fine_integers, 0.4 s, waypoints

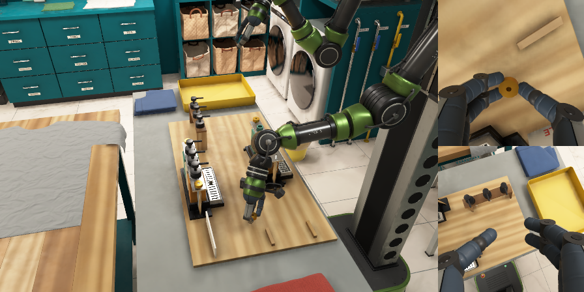R 514 -285 392, 44 -22 -87, -28 -95 10, 36, tips 0 -27 146, 12 25 146, -12 25 146. L 613 254 50, 0 0 -100, 61 79 0, 17, tips 0 17 144, 12 -18 146, -12 -17 146. Base. Camera 856 943 835, -16 -79 -59, -98 21 -1
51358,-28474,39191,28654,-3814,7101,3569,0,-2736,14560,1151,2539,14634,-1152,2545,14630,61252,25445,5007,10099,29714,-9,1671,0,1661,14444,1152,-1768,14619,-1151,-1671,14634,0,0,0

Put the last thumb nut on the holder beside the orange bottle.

49965,-16950,30556,30064,2854,6859,3606,0,-2797,14553,1152,2573,14642,-1151,2579,14638,53629,16134,15096,8838,30173,47,219,0,1020,14246,1151,-1335,14457,-1152,-1057,14431,-4,19,0
